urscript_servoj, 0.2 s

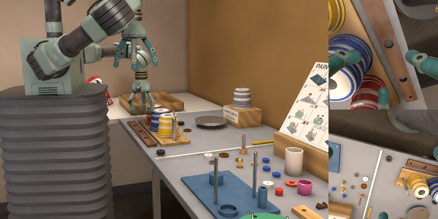R joints 118 41 -78 122 -102 129 130, 342 -171 370, 0 0 -100, 0 100 0, 142, tips 0 -82 147, 71 41 147, -71 41 147. L joints 94 54 -102 136 -126 99 -106, 349 229 119, 0 0 -100, -92 -38 0, 70, tips 0 43 147, 37 -22 146, -37 -21 146. Torso joints 383. Base. Camera 400 -1418 473, 3 98 -21, 100 -4 -2
servoj([2.0539, 0.7233, -1.3657, 2.1267, -1.7844, 2.2558, 2.2711]) # right
rq_move(0) # right
set_thumb([0.000, -0.082, 0.147]) # right
set_index([0.071, 0.041, 0.147]) # right
set_middle([-0.071, 0.041, 0.147]) # right
servoj([1.6336, 0.9489, -1.7726, 2.3793, -2.1931, 1.7327, -1.8453]) # left
rq_move(130) # left
set_thumb([0.000, 0.043, 0.147]) # left
set_index([0.037, -0.022, 0.146]) # left
set_middle([-0.037, -0.021, 0.146]) # left
set_torso([0.383])
set_base([0.000, 0.000, 0.0000])

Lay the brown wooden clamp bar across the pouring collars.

servoj([1.5226, 0.9325, -1.8525, 2.3564, -2.3167, 1.6352, -1.9137]) # left
rq_move(129) # left
set_middle([-0.038, -0.021, 0.146]) # left
set_base([0.000, 0.000, 0.0004])
